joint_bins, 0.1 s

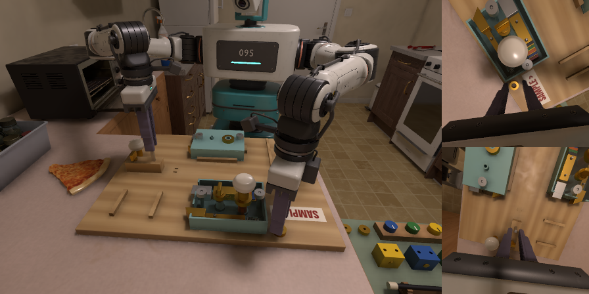R joints 101 40 -88 92 99 -99 -51, 489 -203 1005, 0 0 -100, 97 24 0, 18. L joints 98 10 -99 41 101 -90 -74, 625 143 950, 0 0 -100, -97 24 0, 39. Torso joints 342. Base. Camera 968 95 1331, -83 -18 -53, -22 98 0

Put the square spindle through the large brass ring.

126 129 128 129 127 130 127 37 128 128 128 128 128 128 128 77 128 128 128 128
